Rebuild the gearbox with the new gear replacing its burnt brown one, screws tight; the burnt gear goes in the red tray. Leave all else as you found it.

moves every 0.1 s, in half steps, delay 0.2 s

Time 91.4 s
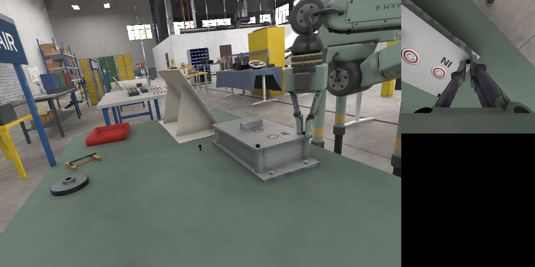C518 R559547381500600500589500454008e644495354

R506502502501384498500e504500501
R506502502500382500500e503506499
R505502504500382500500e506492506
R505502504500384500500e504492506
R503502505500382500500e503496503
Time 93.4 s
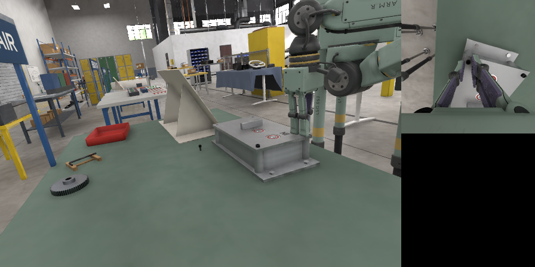C518 R559547384500600500418500443018e644492356

hold
R502500501500550500500
R504500501500600500500
R506500502500616500500e480568470
R506500500498618499500e487546481
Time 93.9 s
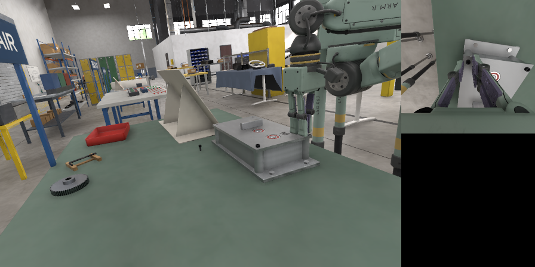C518 R559547384499600500406499465018e644494355

R507500498498618499500e496524492
R505500497500616500500e502506501
R504500495500618500500e506504500
R504500495498618499500e501508498
R504500495498618499500e502502501
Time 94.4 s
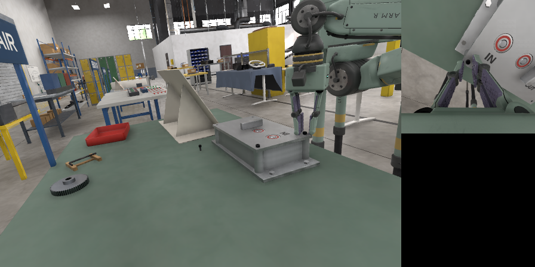C518 R560547384500600500428499569018e643505351

R502500494500618500500e506488506
R500500494500620500500e507490504
R498500493500620500500e501492503
R496500492500620500500e499496502
R496500494500618500500e501492503
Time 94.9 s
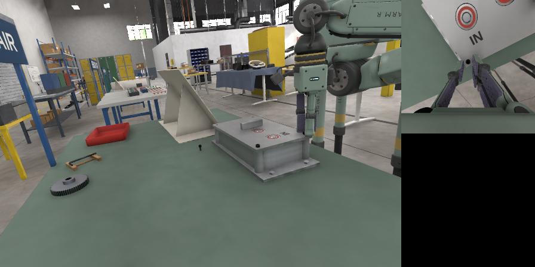C518 R561547383500600500520500598018e644504351

R495500496500616500500e497494501
R494500498500618500500e492500497
R494500500500620500500e492496499
R494500500500618500500e496492501
R493500502500620500500e489504496
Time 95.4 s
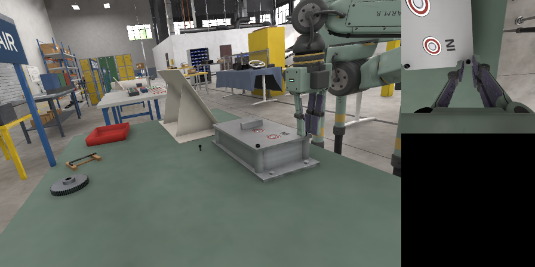C518 R560547381500600500599500513018e643503351

R494500504499618502500e492504497
R496500505499620502500e496498501
R498500506498620499500e494500498
R498500506498620499500e487524489
R498502506500612500482
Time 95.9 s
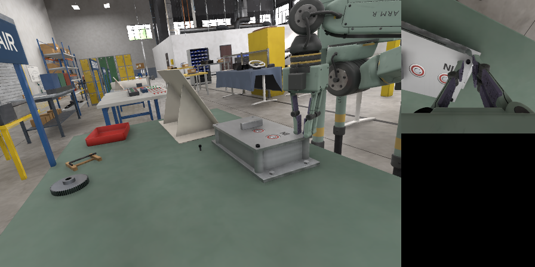C518 R558547382500600500555500417018e641503351

R499502504500570500500
R499500502500524500500
hold
hold
hold
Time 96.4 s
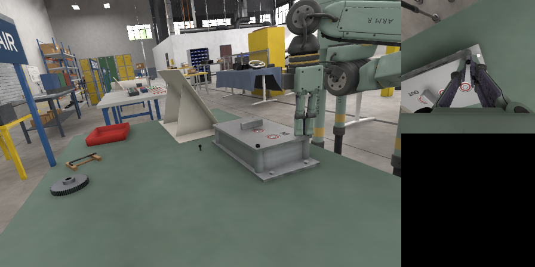C518 R558547383500600500493500400008e638510348

R500500500500492500500
R499500497500450500500
R500500494500406500500e521450518
R502500494500386500500
R502500494500380500500
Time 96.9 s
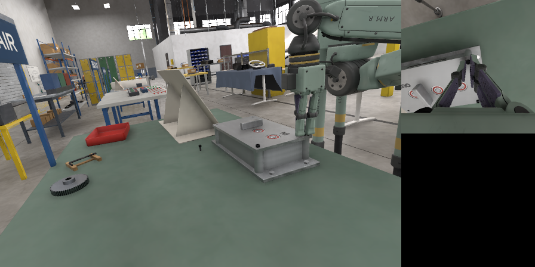C518 R558547383500600500510500400008e639508349

R504500495500384500500
R506500496500382500500e515466518
R505500497500382500500e509486510
R505500497500382500500e508490507
R506500500500384500500e508498503
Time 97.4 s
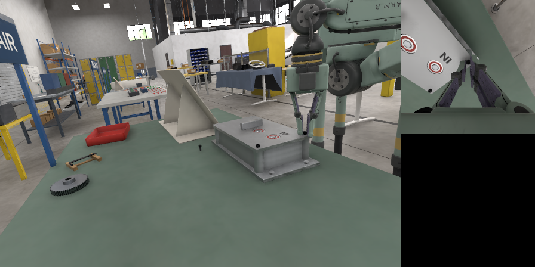C518 R559547381500600500597500475008e645494355

R506500502500380500500e506502500
R506500502500380500500e505496504
R505500504500382500500e505496504
R503500505500382500500e504492506
R503500505500382500500e504486508
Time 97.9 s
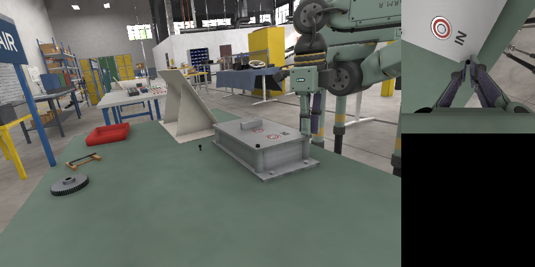C518 R561547382500600500565500576008e647493356

R501500504500382500500e501494503
R500502506502386501500e497510495
R498502506502386501500e498500499
R496502505500386500500e497494501
R496502505500384500500e492504497
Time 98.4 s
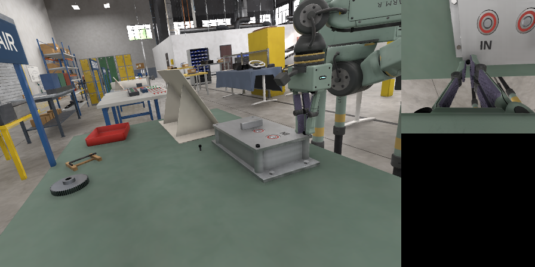C518 R561547383500600500462500592008e647492357

R495502503500384500500e490512492
R495502503500382500500e489514490
R494502500500380500500e491504495
R494502500502380501500e494500498
R494502498500384500510e495504496
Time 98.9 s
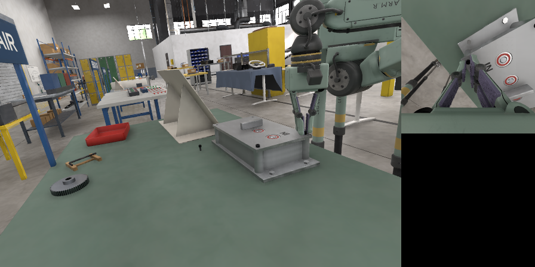C518 R560547384500600500400500508008e645492356

R496502499500422500500
R498502499500468500500
hold
hold
hold
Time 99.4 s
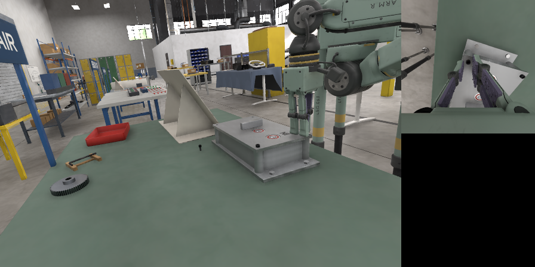C518 R559547384500600500418500442018e644491356

R502500501500550500500e495532484
R506500502500600500500
R506500500500618500500e485572470
R506500500500618500500e489548482
R506500500500618500500e496524492
R507500498498620499500e504506499
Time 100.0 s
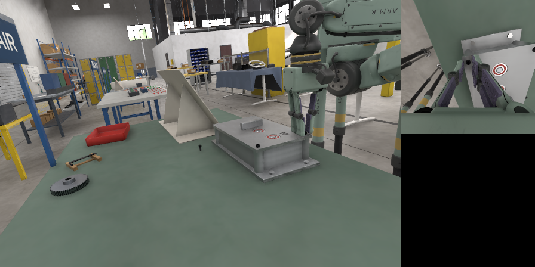C518 R559547384499600500400499498018e642502351

R506500496498618499500e502504501
R504500495500620500500e500506500
R502500494500618500500e504500501
R501502492500620500500e509490505
R500500494500618500500e501492504
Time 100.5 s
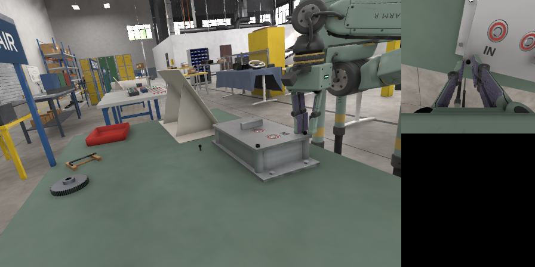C518 R561547384500600500454500589018e643506350

R498500493500620500500e503492503
R496500494500620500500e497494501
R496500494500618500500e494498500
R495500496500618500500e497494501
R494500498500618500500e496494501
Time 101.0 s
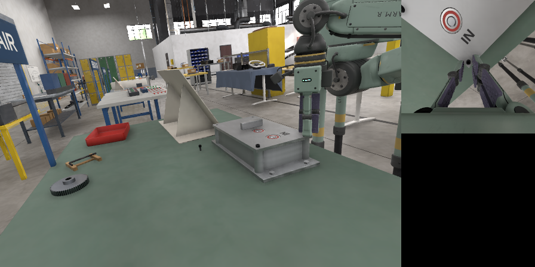C518 R561547382500600500561500579018e644504351

R494500500500618500500e496492501
R494500500500620500500e496492501
R495500503499618502500e495508496
R495500503499618502500e494504498
R494500504500620500500e494496500
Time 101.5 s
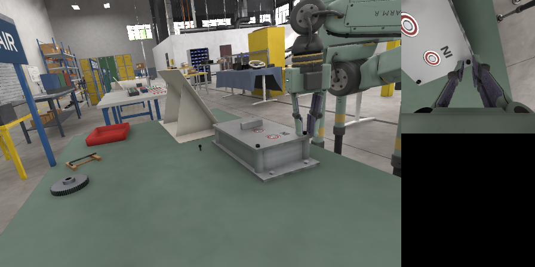C518 R559547381501600500600499491018e642502351

R496500505500620500500e490500499
R498500506500618500500
R500500506500608500482
R499502504500568500500
hold
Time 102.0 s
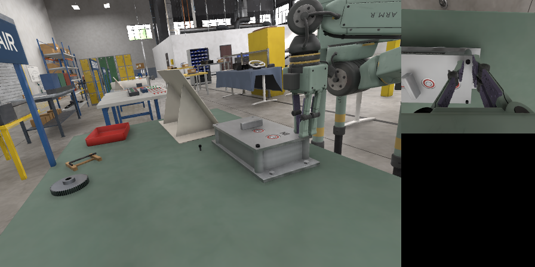C518 R558547382500600500523500403018e640506350

hold
R500498500
Re503490503
R500498500500492500500
R501498498500450500500
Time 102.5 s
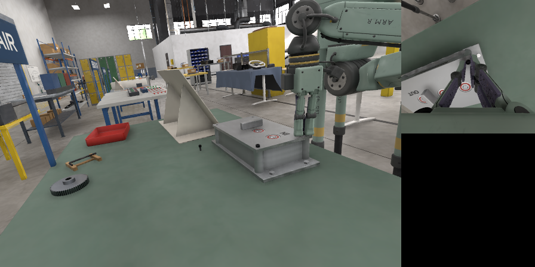C518 R558547383500600500493500400009e638511348

R502498494500406500500
R502498494500384500500
R504498495500382500500e525436527
R504498495500384500500
R506498496500380500500e513468517
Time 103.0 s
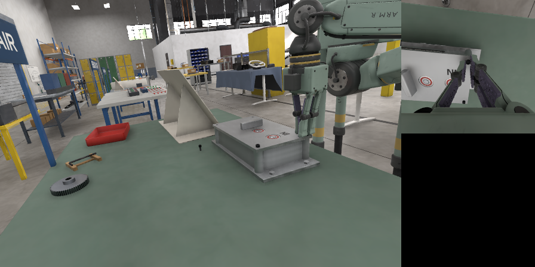C518 R558547382500600500551500414008e642502351

R505498497500382500500e508488509
R506498500500380500500e508488509
R506498500500380500500e505496504
R506500502500382500500e503504499
R505500504500380500500e505496504
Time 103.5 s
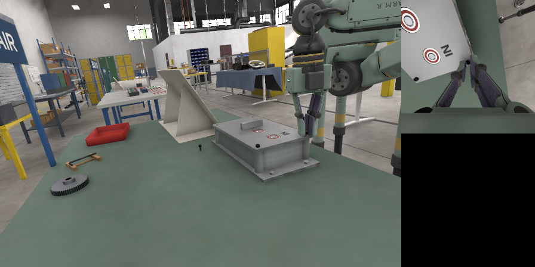C518 R559547381500600500600500497008e646493356

R503500503502384501500e504494506
R503500505502380501500e504492506
R503500505500382500500e501494503
R500500506500382500500e499496502
R498500506500386500500e497504497
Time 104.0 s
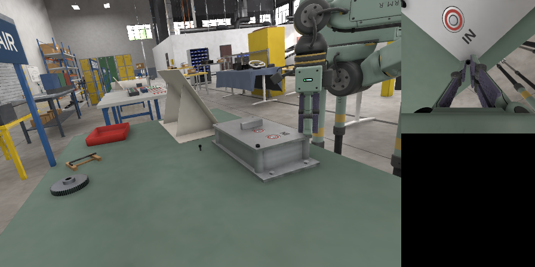C518 R561547382500600500537500593008e647492357

R498500506500388500500e497496501
R496500505500388500500e497494501
R495500503500386500500e495502496
R495500503500384500500e492510491
R493500502500380500500e491512490
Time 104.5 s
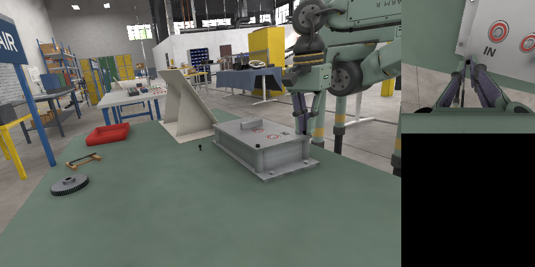C518 R561547384500600500434500575008e647491357

R494500500500378500500e493504496
R494500498500378500500e494502498
R494500498500384500510e494502498
R497500497500420500500
R498500499500468500500e500496500
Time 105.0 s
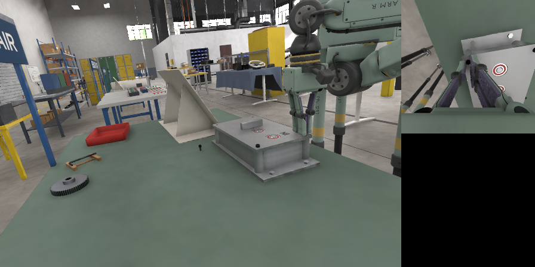C518 R559547384500600500403500475008e645492356

hold
hold
hold
hold
R504500501500550500500
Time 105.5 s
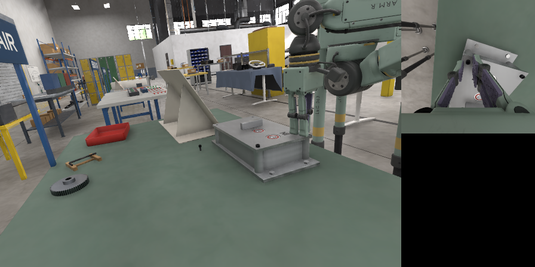C518 R558547384500600500418500442018e644492355

R506500502500600500500
R506500500500618500500e484570471
R507500498500616500500e491548482
R507502498500618500500e498524493
R505500497498618499500e504502499
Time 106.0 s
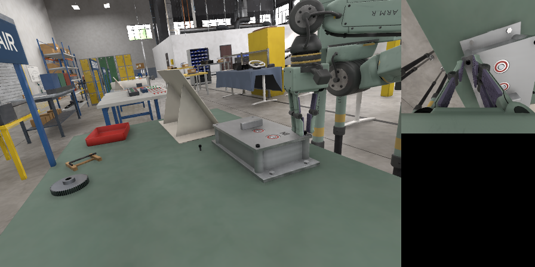C518 R560547384500600501400500509018e642502351

R503500497500618500500e503506499
R504500495500620500500e501510498
R502500494500620500500e504500501
R502500494500620500500e509488505
R500500494500616500500e505492504
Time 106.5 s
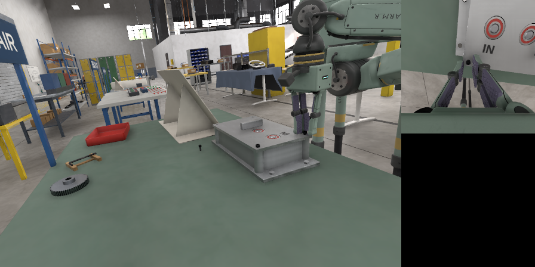C518 R561547383500600500454500589018e643506350

R498500493499618502500e503494503
R496500494500618500500e502496501
R496500494500616500500e498500499
R495500496500618500500e497494501
R494500498500618500500e494494500
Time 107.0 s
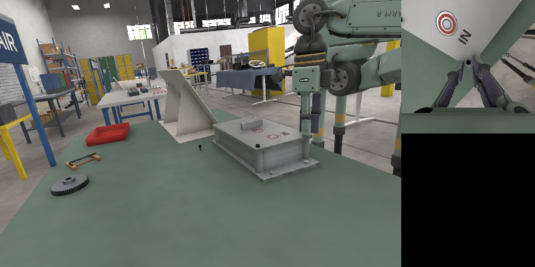C518 R560547382500600500570500572018e644504351

R494500500500618500500e494494500
R494500500500620500500e497492501
R495500503500618500500e492502497
R494500504500620500500e491502497
R494500504500620500500e494498498
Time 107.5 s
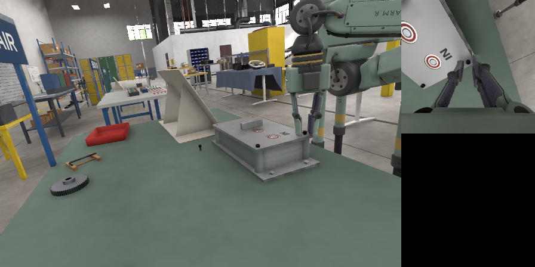C518 R559547381500600500595500469018e642502351

R496500505500618500500e492502497
R498500506499616502500
R498500506499612502481e480544485
R499500504500570500500
hold
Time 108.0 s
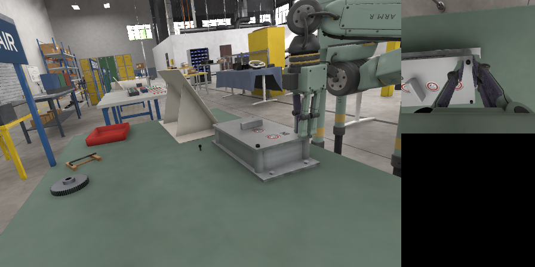C518 R558547383499600500514500401018e640506350

R502500501500504500500
hold
hold
R500500500500490500500
R501500498500450500500
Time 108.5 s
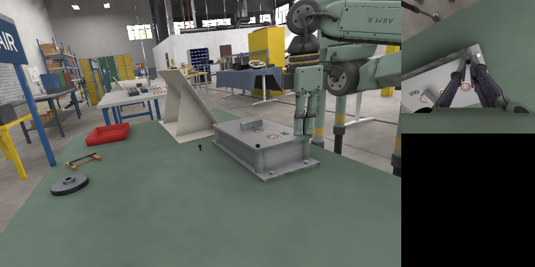C518 R558547383499600500493500400009e638510348

R502500494501406498500
R502500494501384498500e526438523
R504500495500380500500
R506500496500380500500
R505500497500380500500e516470516
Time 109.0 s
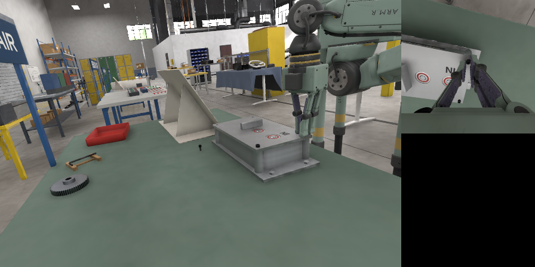C518 R558547382500600500559500419008e642501351

R507500498500382500500e508488509
R506502500500382500500e508490507
R506502502500382500500e506498502
R506502502500380500500e504504499
R505502504502382501500e505498504
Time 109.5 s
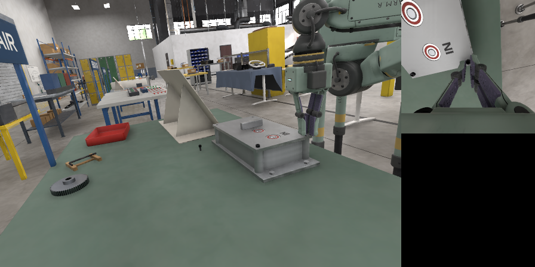C518 R560547381500600499598500519008e646493356

R503502505502382501500e505496504
R503502505500382500500e503492505
R500502506500382500500e501496503
R500502506500382500500e500500500
R498502506502386501500e497504497
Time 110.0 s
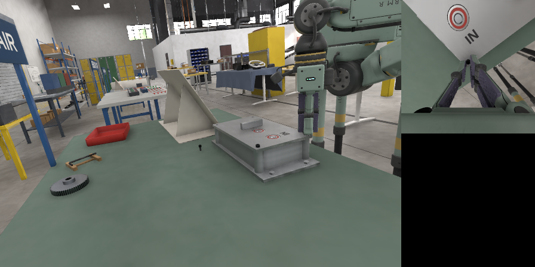C518 R561547382500600500525500597008e647492357

R496502505502386501500e497496501
R496502505500388500500e496496501
R495502503500384500500e493504496
R495502503500384500500e492512491
R493502502500382500500e491514490
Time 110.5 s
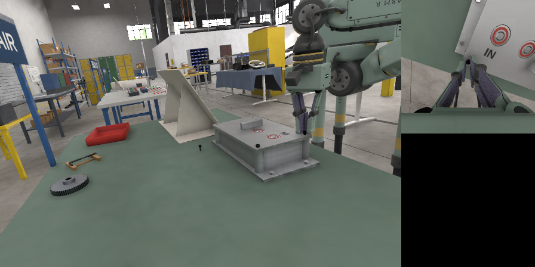C518 R561547384500600500426500568008e647491357

R494502500500380500500e491506495
R494502498500380500500e492502497
R494500498500386500500e495502496
R497500497500422500500
R499496497e499496502
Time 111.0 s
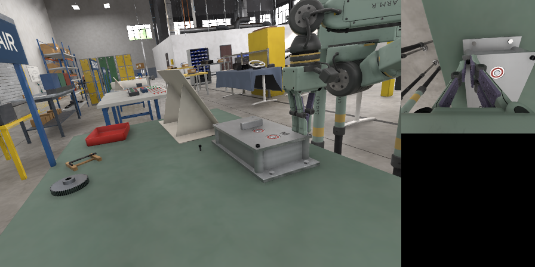C518 R559547384500600500404500474008e645492356

R500494500500494500500
R500494500
hold
R500498500
hold
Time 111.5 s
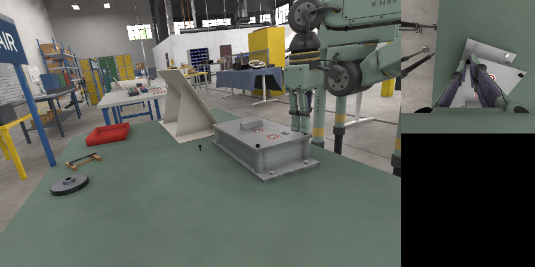C518 R559546384500600500418500442008e644491356

hold
R503480491500524500500
R510462478500552500500
R522470455500572500500
R530488436500586500500e530550491
R529502434498594499500e542524506
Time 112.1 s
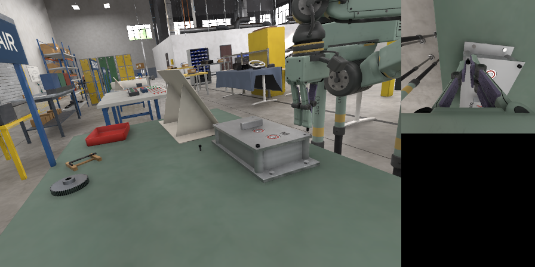C518 R560540381499600500406500465008e645494355

R525510443498594499500e536508512
R522526453498594499500e532510511
R518546458498596499500e532510511
R515566469498596499500e523532501
R508574482500590500500e515564488
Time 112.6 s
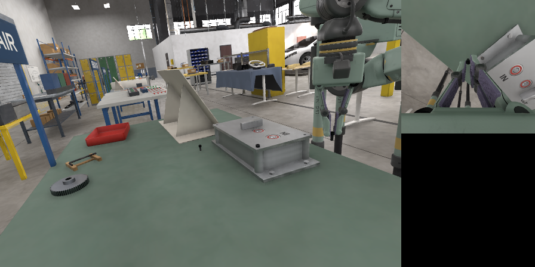C518 R567544365500600501413500550008e654501356

R503570491499574502500e504562489
R501556496499552502500
R500534500498528499500
R500514500500508500510
hold
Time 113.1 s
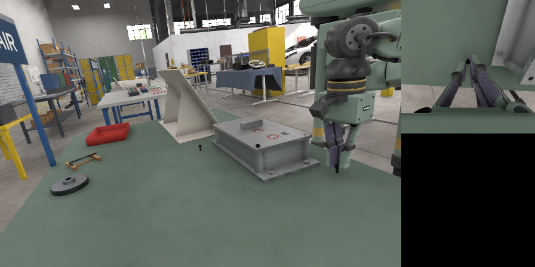C518 R569561361500600500463500593008e658514355

R500500500
hold
hold
hold
R500502500500500500482
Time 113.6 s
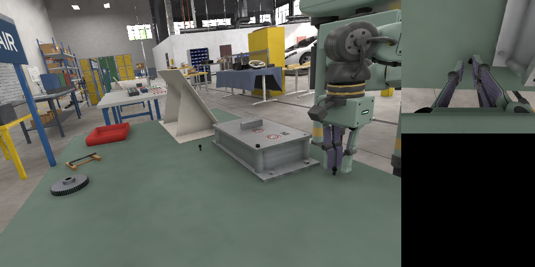C518 R569562361500600501464499593018e658515354

hold
hold
hold
hold
hold
